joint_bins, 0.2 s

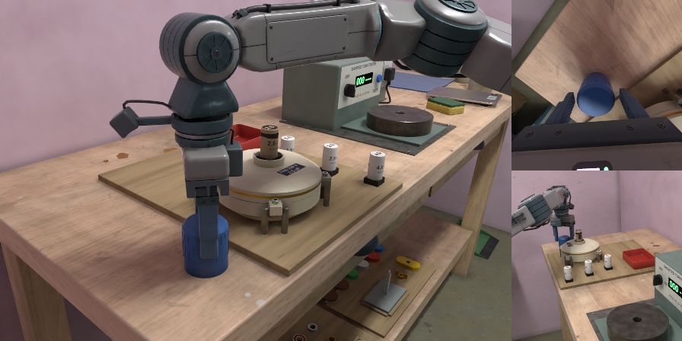R joints -1 71 73 59 -64 86 -160, 642 318 52, -1 0 -100, 59 -81 -1, 75. Torso joints 496. Camera 393 718 334, 38 -84 -39, -91 -42 2

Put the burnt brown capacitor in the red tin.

125 119 136 116 131 144 123 173 128
